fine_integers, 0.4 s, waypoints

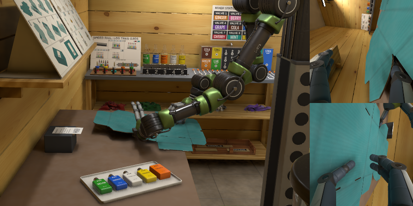R 450 -50 836, 78 36 -51, 46 22 86, 34, tips 0 -23 144, 12 28 147, -12 28 147. L 630 121 885, 29 -95 8, 2 -8 -100, 126, tips 0 76 145, 12 -74 147, -12 -74 147. Base. Camera 629 1788 1422, -5 -96 -27, -100 4 3
45025,-5023,83569,12534,19804,11254,3403,0,-2337,14430,1152,2777,14672,-1151,2776,14671,62989,12118,88498,-2961,19695,-21444,12610,0,7646,14536,1151,-7406,14654,-1152,-7405,14655,0,0,0

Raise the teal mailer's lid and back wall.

44965,-5042,82279,12525,19744,11328,7086,0,-6031,14540,1151,2809,14678,-1151,2809,14678,63166,12094,88507,-2944,19710,-21432,12610,0,7403,14553,1151,-7410,14652,-1151,-7410,14652,-5,-16,-2
